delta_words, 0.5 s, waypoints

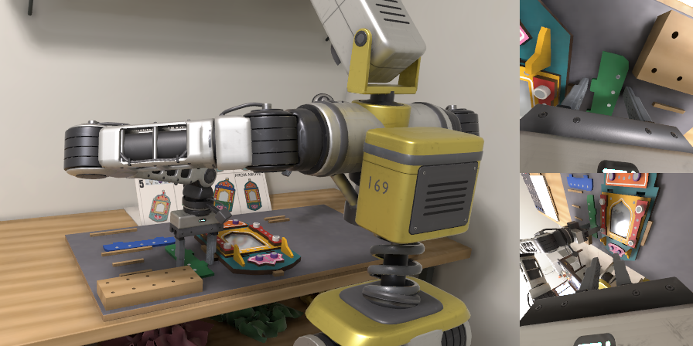R 84 294 1234, -45 71 -54, 46 71 54, 24. L -113 480 1039, 0 100 -1, -83 -1 -56, 64. Base. Camera 509, 2 25 97, 100 -7 0

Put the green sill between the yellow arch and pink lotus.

L down 1 close 34 B500500500
